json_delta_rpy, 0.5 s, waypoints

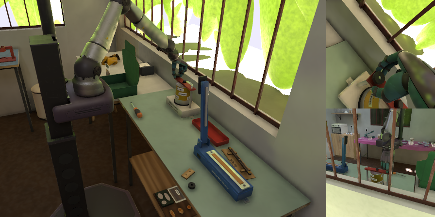R 632 203 195, -2 -1 -100, 94 33 -2, 32, tips 15 24 125, 24 71 126, 6 70 125, -10 40 66, -22 40 58. Base. Camera -115 -1079 803, 39 77 -50, 90 -44 3

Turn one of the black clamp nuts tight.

{"arm": {"position": {"x": 2.1, "y": 3.0, "z": 5.6}, "rotation": {"roll": 0.6, "pitch": -0.7, "yaw": 63.5}, "grip": 0.32, "thumb": {"thumb_x": -0.1, "thumb_y": 0.2, "thumb_z": 0.0}, "index": {"index_x": -0.2, "index_y": -2.1, "index_z": -0.3}, "middle": {"middle_x": 0.0, "middle_y": 0.1, "middle_z": 0.0}, "ring": {"ring_x": 0.0, "ring_y": 0.0, "ring_z": 0.4}, "little": {"little_x": 0.9, "little_y": -1.0, "little_z": 1.3}}, "base": {"forward": 0.1, "left": 0.1, "turn_left": 0.0}}
